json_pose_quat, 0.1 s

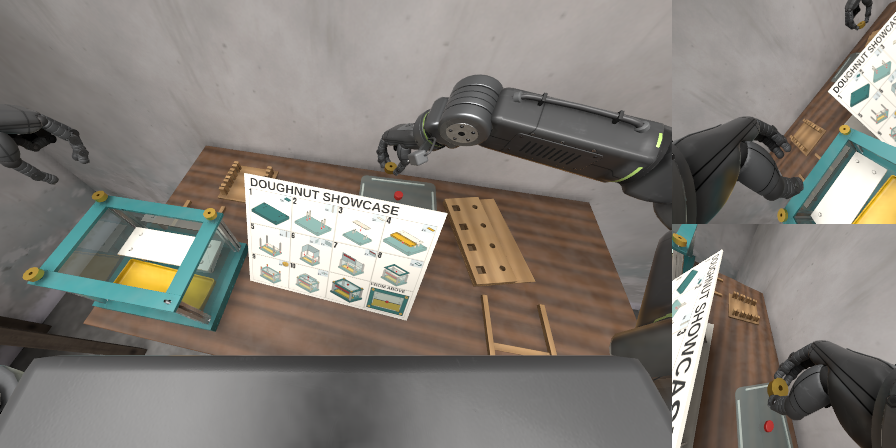R 505 -117 273, 1 -1 -100, 80 60 0, 18, tips 13 24 104, 20 55 105, 6 55 105, -8 35 48, -18 34 44. L 392 408 387, 1 0 -100, -91 42 0, 34, tips 13 -16 105, 20 -62 105, 5 -63 105, -8 -34 56, -19 -34 49. Base. Head 0 58. Camera 121 1 662, 52 0 -85, 0 -100 0
{"right": {"position": [0.505, -0.117, 0.273], "rotation": [0.005, 0.449, 0.894, -0.001], "gripper": 0.018, "thumb": [0.013, 0.024, 0.104], "index": [0.020, 0.055, 0.105], "middle": [0.006, 0.055, 0.105], "ring": [-0.008, 0.035, 0.048], "little": [-0.018, 0.034, 0.044]}, "left": {"position": [0.392, 0.408, 0.387], "rotation": [0.004, -0.540, 0.842, 0.000], "gripper": 0.034, "thumb": [0.013, -0.016, 0.105], "index": [0.020, -0.062, 0.105], "middle": [0.005, -0.063, 0.105], "ring": [-0.008, -0.034, 0.056], "little": [-0.019, -0.034, 0.049]}, "base": [0.000, 0.000, 0.000], "head": [0.000, 1.018]}

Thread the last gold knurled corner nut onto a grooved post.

{"right": {"position": [0.471, -0.060, 0.297], "rotation": [-0.001, 0.373, 0.928, 0.001], "gripper": 0.003, "thumb": [0.015, 0.038, 0.100], "index": [0.019, 0.047, 0.103], "middle": [0.005, 0.048, 0.102]}, "left": {"little": [-0.018, -0.034, 0.048]}}
